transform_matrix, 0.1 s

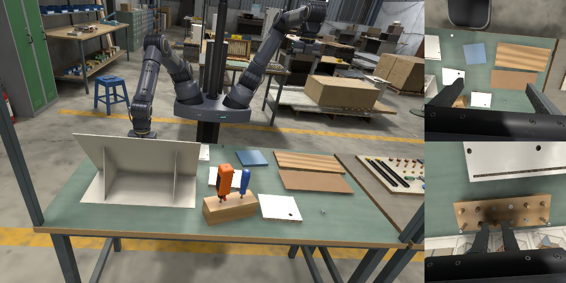R 571 -316 63, 0 0 -100, 0 100 0, 22. L 410 330 465, 0 0 -100, 0 100 0, 110. Base. Camera 1476 -105 682, -87 8 -49, 3 99 11
right matrix: -1.000 0.001 -0.003 0.571 0.001 1.000 0.001 -0.316 0.003 0.001 -1.000 0.063; gripper: 0.022
left matrix: -1.000 0.000 -0.001 0.410 0.000 1.000 0.000 0.330 0.001 0.000 -1.000 0.465; gripper: 0.110
base: 0.000 0.000 0.000

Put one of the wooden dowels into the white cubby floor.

right matrix: -1.000 0.000 -0.001 0.571 0.000 1.000 0.000 -0.316 0.001 0.000 -1.000 0.051
left matrix: -1.000 0.000 -0.002 0.410 0.000 1.000 0.001 0.330 0.002 0.001 -1.000 0.465
